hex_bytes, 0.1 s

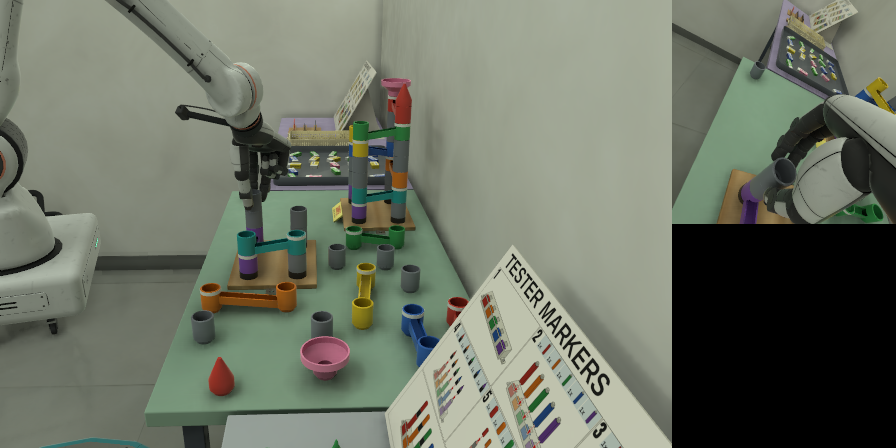R -182 419 1167, -3 100 2, 22 -1 98, 34, tips 21 40 177, 34 95 178, 9 95 178, -15 61 79, -31 59 72. Base. Camera 556, 0 38 92, 100 0 0

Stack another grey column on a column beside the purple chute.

800800800800800800B2D7FF7CA80080082580080082C8007F87F981D8027F4819800800800
